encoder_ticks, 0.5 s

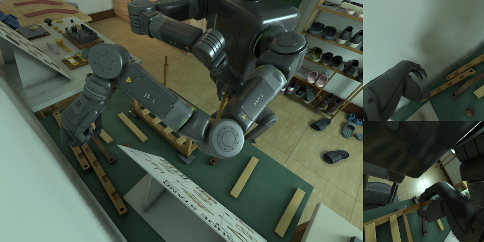R joints 94 -11 -87 103 117 -67 -48, 146 169 196, 0 -1 -100, -92 39 -1, 16, tips 14 27 124, 24 58 126, 6 58 126, -10 42 59, -21 40 54. L joints 70 25 -45 88 31 -100 50, 613 186 220, 0 0 -100, -96 -27 0, 35, tips 15 -22 125, 24 -71 125, 6 -72 125, -10 -41 67, -21 -39 59. Torso joints 259. Base. Camera 533 550 635, -32 -58 -75, -91 41 7
3114,1928,1057,3222,3378,1286,1504,16,14,27,124,24,58,126,6,58,126,-10,42,59,-21,40,54,2846,2335,1540,3050,2397,914,2620,35,15,-22,125,24,-71,125,6,-72,125,-10,-41,67,-21,-39,59,259,0,0,2048

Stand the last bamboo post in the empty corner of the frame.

3113,1933,1057,3228,3377,1287,1506,1,16,35,122,23,52,124,6,56,125,-10,42,59,-21,41,54,2846,2333,1539,3050,2397,912,2621,35,14,-22,125,24,-72,126,6,-72,125,-10,-41,67,-22,-39,59,259,0,0,2048
